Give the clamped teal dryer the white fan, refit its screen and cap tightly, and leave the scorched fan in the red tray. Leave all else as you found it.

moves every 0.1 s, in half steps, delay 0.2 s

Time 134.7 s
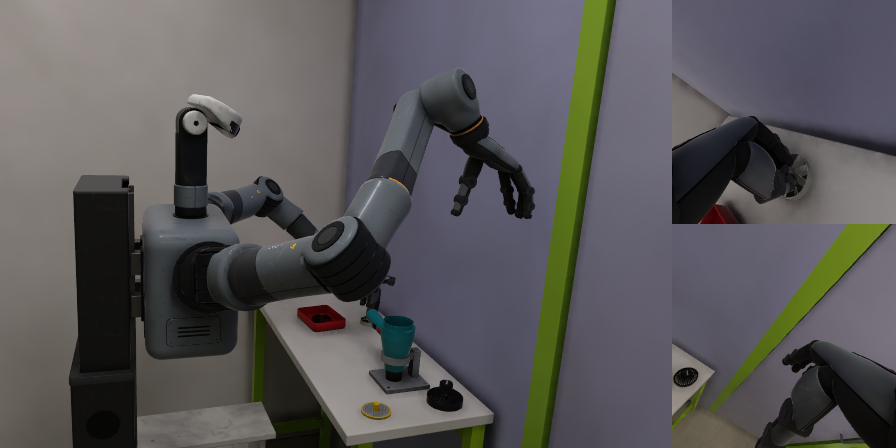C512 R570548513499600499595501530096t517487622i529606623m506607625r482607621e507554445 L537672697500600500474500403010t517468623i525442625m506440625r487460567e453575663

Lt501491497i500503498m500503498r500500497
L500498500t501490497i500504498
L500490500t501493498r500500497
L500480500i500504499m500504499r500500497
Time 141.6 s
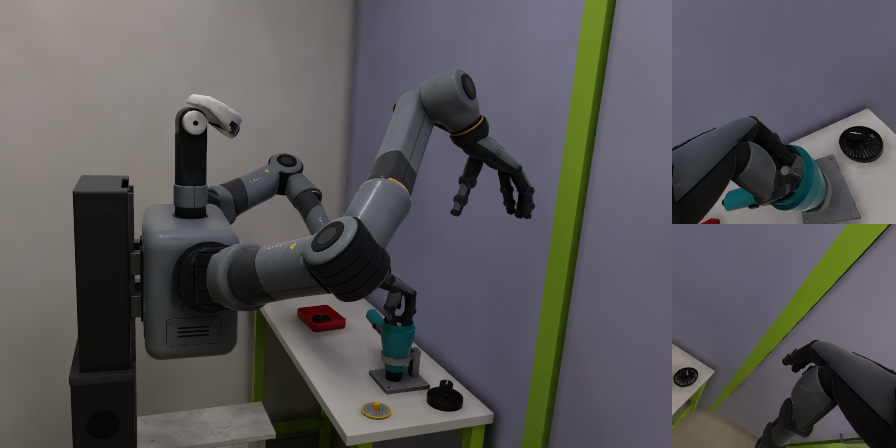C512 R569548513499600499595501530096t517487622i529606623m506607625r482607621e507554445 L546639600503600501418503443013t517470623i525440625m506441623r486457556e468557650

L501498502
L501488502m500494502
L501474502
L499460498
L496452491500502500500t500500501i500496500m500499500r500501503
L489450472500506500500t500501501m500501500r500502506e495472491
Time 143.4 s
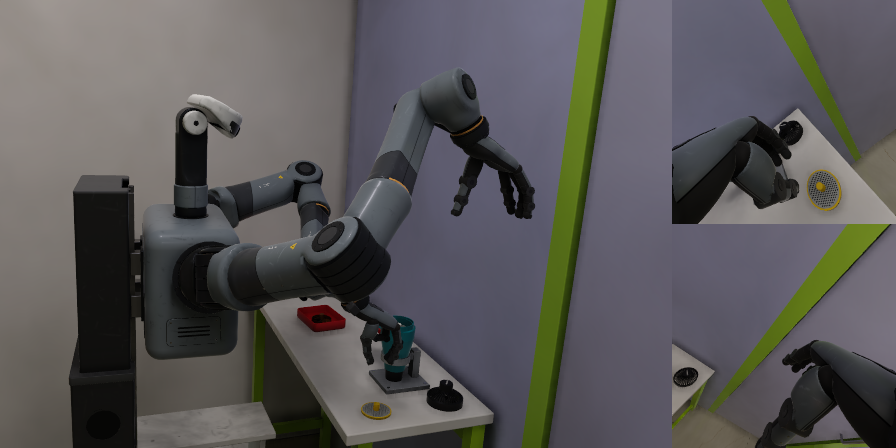C512 R570548513499600499595501530096t517487622i529606623m506607625r482607621e507554445 L531648564500600501405500469029t517476624i526431625m506430625r487460567e481559636

L499546496
L498538501
L500528500
L500516500
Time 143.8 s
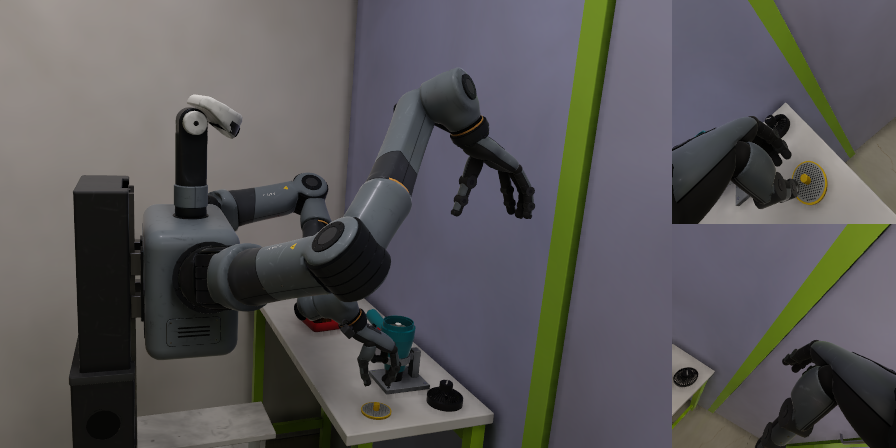C512 R570548513499600499595501530096t517487622i529606623m506607625r482607621e507554445 L531658563500600501403500474029t517476624i526431625m506430625r487460567e485567634

hold
hold
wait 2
L502514499t500498500i500501500m500502499e504504494
L501530497t500494499i500503499m500504499r500500499e508514493
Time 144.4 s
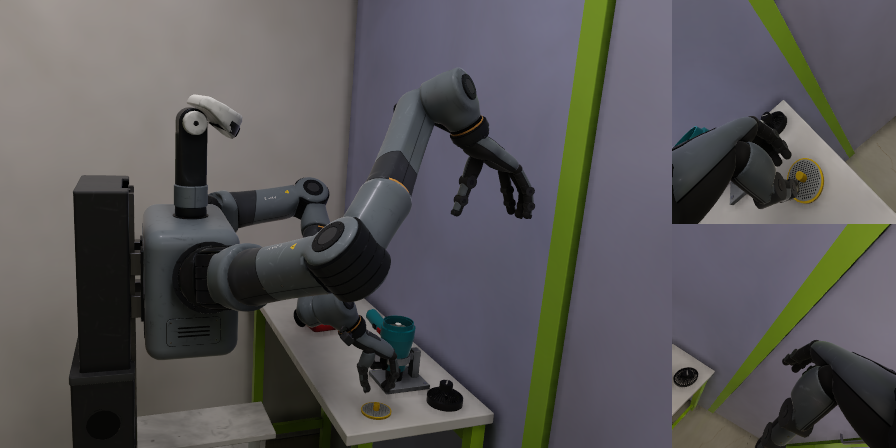C512 R570548513499600499595501530096t517487622i529606623m506607625r482607621e507554445 L531662563500600500403500474029t517476624i526431625m506430625r487460567e485570634

L501540497t500499500i500501500m500501500r500500501e509524490
L500540500t500496499i500502499m500502499r500500499
L500534500t500500501i500501500m500502500r500500501
L500524500499502498500t500497500i500504500m500504500
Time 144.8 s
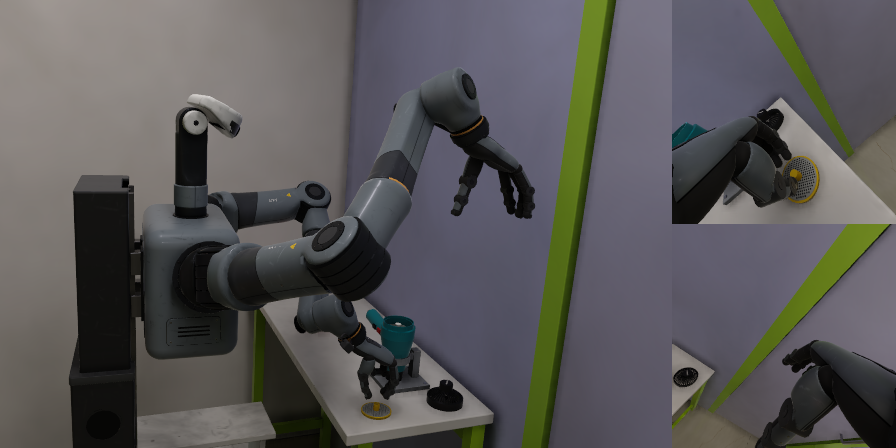C512 R570548513499600499595501530096t517487622i529606623m506607625r482607621e507554445 L531667563500600501404500474023t517473623i525432624m506433624r487460566e487573632

L498514501t500497501i500503501m500504501
Lt500496500i500503500m500504500
Lt500496500i500504500m500505500
Lt500495500i500505500m500505500
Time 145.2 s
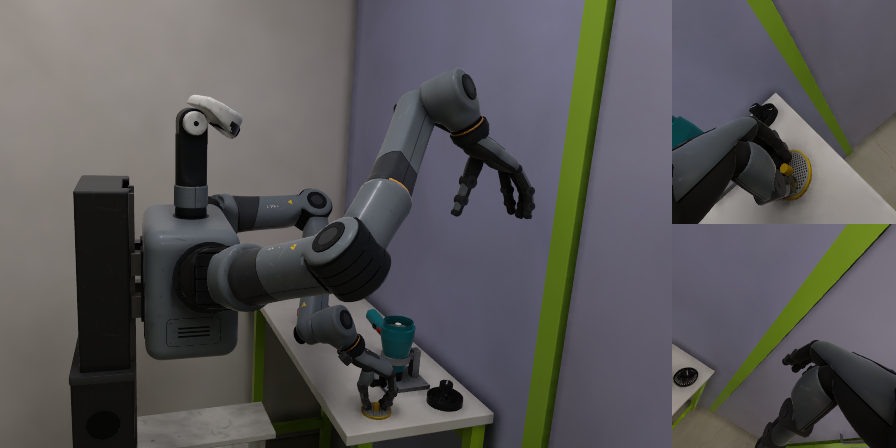C512 R570548513499600499595501530096t517487622i529606623m506607625r482607621e507555445 L531673563500600500403500475018t517470624i525435624m506436624r487460567e487577632

Lt500495500m500505500
Lt500495500i500505500m500505500
Lt500500499i500505500m500501500
L500498500t500496499i500502500m500502499r500500499
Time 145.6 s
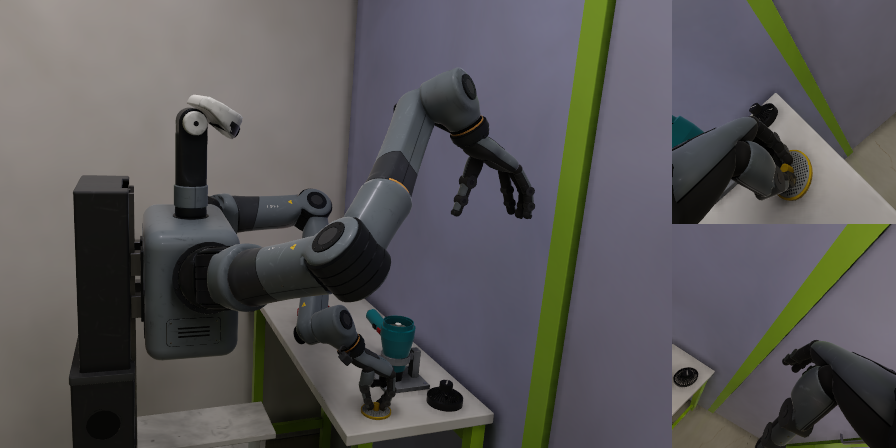C512 R570548513499600499595501530096t517487622i529606623m506607625r482607621e507555445 L531673563500600500403500475008t517466624i525440625m506442625r487460567e487577632

L500490500t501491497i500502498m500503498r500500498
L500480500t501489497i500502498m500504498r500500497
L499470498r500500497
L500464500i500504499r500500497e496472501
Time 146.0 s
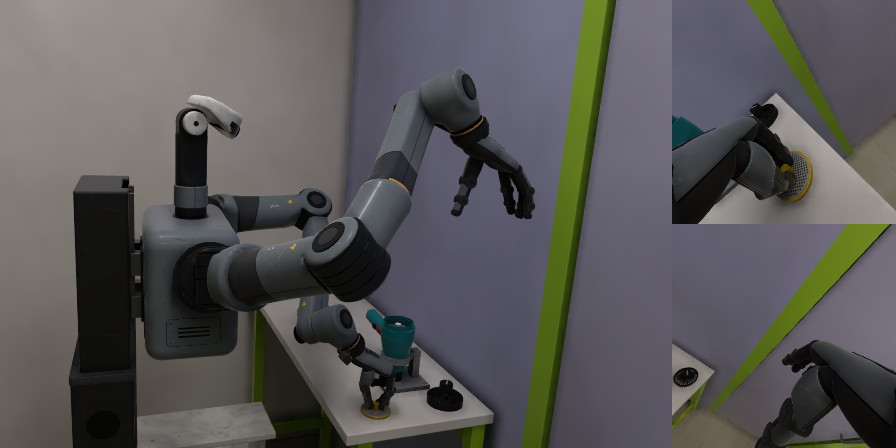C512 R570548513499600499595501530096t517487622i529606623m506607625r482607621e507555445 L531672563500600500403500475006t517465624i525442625m506443625r487460566e487576632

L500464500i500505499r500500497
L497470499m500505498r500500497
L498484501
L501494502r500500497
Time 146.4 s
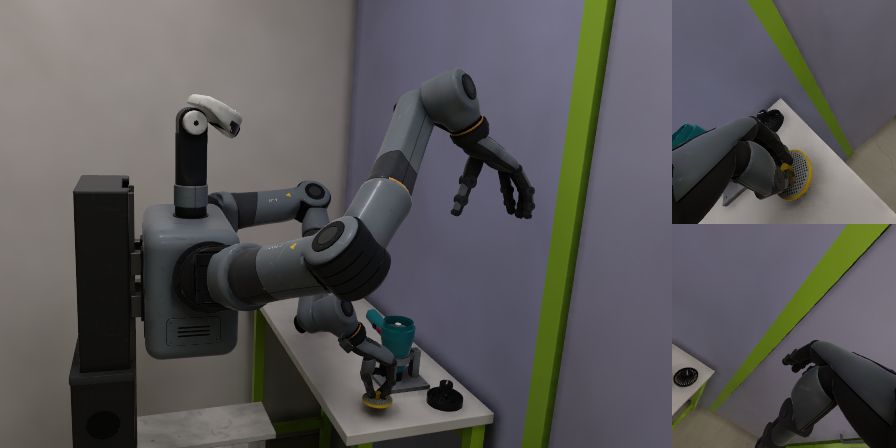C512 R570548513499600499595501530096t517487622i529606623m506607625r482607621e507554445 L531665562501600500403501475005t517464623i525441625m506443625r487460562e486571633

hold
hold
L500486500500498500500r500499498
L500472500
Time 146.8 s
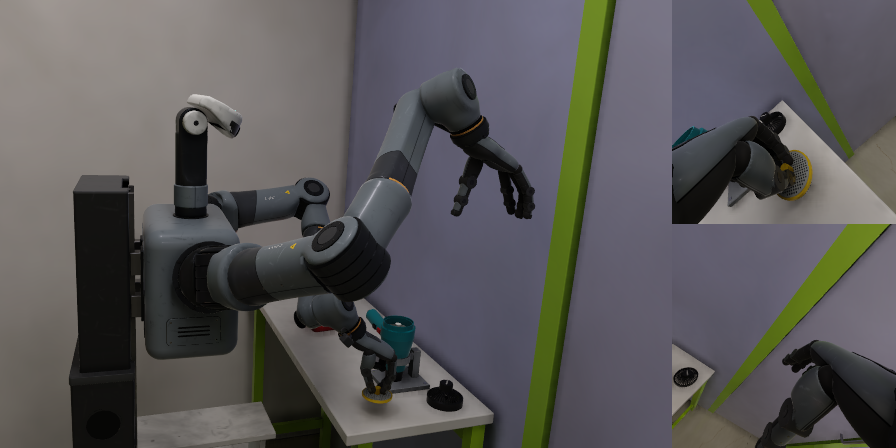C512 R570548513499600499595501530096t517487622i529606623m506607625r482607621e507554445 L531663563500600500403500475005t517464623i525441625m506443625r487460559e486570633

L501458502500496500500
L500448506500494500500r500498499e489464504
L502434512500490500500e484454508
L505424518500488500500e477454513
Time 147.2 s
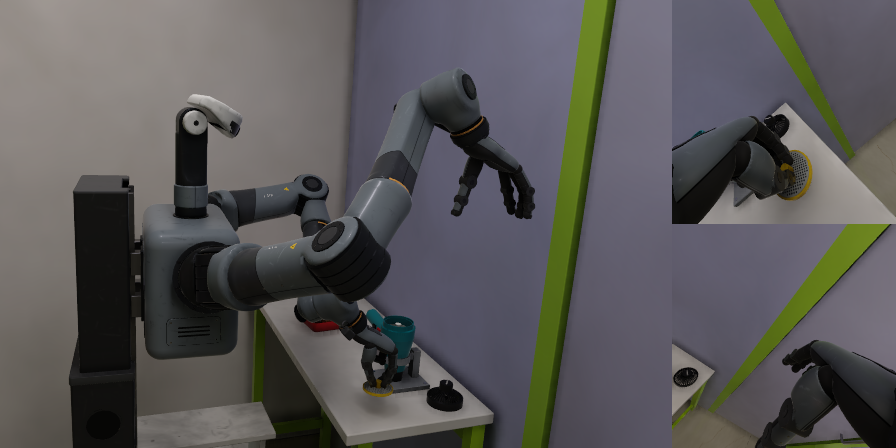C512 R570548513499600499595501530096t517487622i529606623m506607625r482607621e507554445 L531658563500600500404500473005t517464623i525441625m506443625r487459557e485567634

L509416529501486497500e470452518
L513416540501484497500t501491497e464450523
L520418552502484499500
L521428560502484499500t501490497i500505498
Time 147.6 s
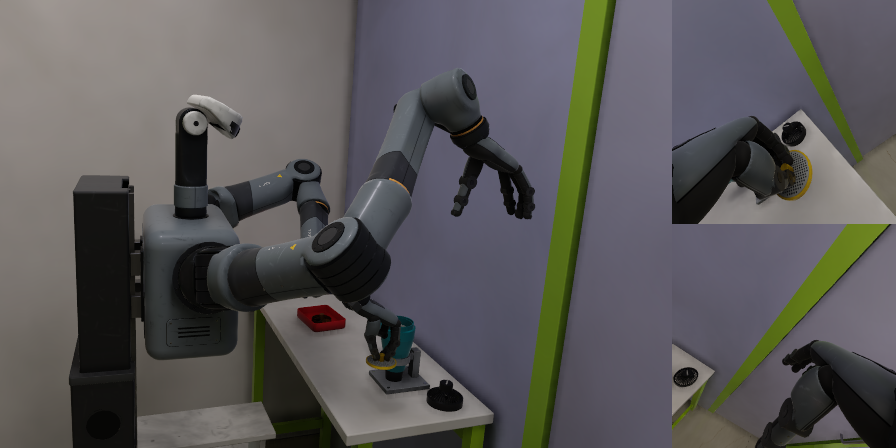C512 R570548513499600499595501530096t517487622i529606623m506607625r482607621e507554445 L532642567501600500406501465005t517464623i525441625m506443625r486457556e480557637

L525438570502484499500
L527450575502484499500
L527464575501484497500t500492498i500504499
L526482573501486497500e471494520
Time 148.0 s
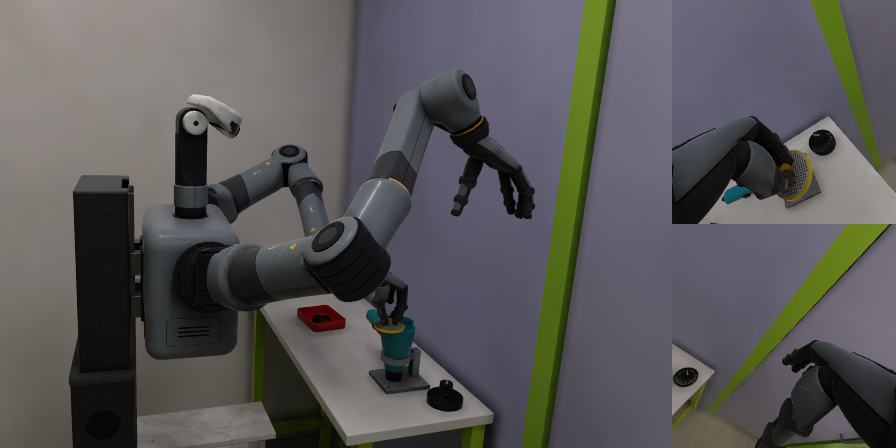C512 R570548513499600499595501530096t517487622i529606623m506607625r482607621e507554445 L537626580502600502411503454005t517464623i525441624m506443625r486457556e471550644

L523502564502490499500
L520516552502492499500
L513530534
L507536517500496500500
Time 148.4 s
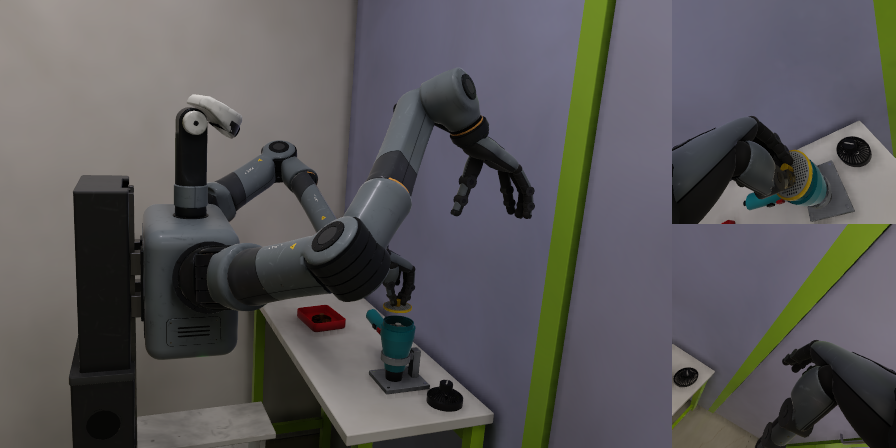C512 R570548513499600499595501530096t517487622i529606623m506607625r482607621e507554445 L543622595503600502416504445005t517464624i525441625m506443625r486457556e464549648

L502532506
L500524500t501491497i500505498
L499514498t501490497
hold
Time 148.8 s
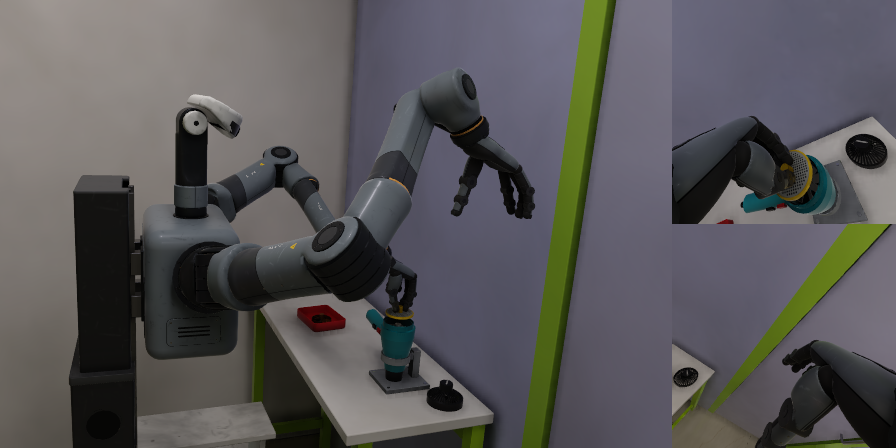C512 R570548513499600499595501530096t517487622i529606623m506607625r482607621e507554445 L545628600503600503418504443005t517464624i525441625m506443625r486457556e465552650

hold
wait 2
L500502500
L498506501501500502500
L498510501
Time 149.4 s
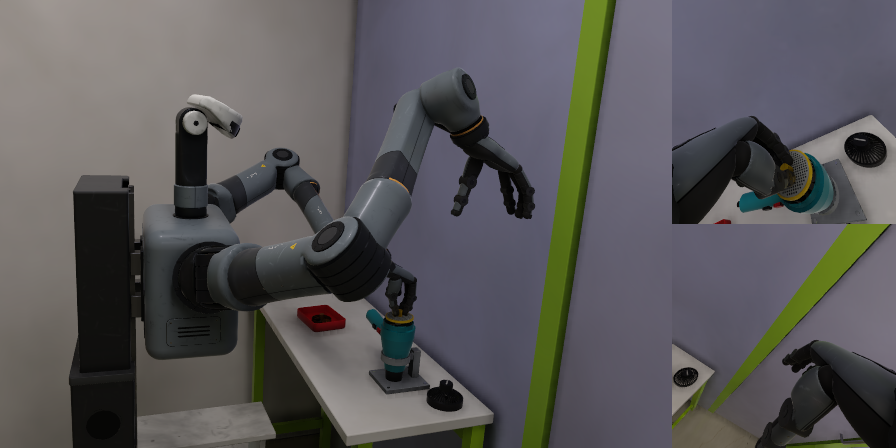C512 R570548513499600499595501530096t517487622i529606623m506607625r482607621e507554445 L545630600503600503418504443005t517464624i525442624m506443625r486457556e465553650

L500508500501500502500
L500508500
L500508500
L500510500
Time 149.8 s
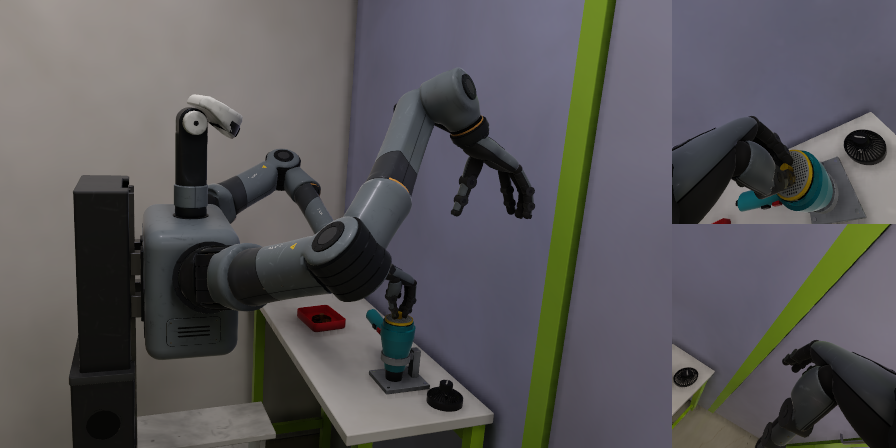C512 R570548513499600499595501530096t517487622i529606623m506607625r482607621e507554445 L545632600502600503418503443005t517464624i525442624m506443625r486457556e466554650

L500508500
hold
L500502500m500506497
hold
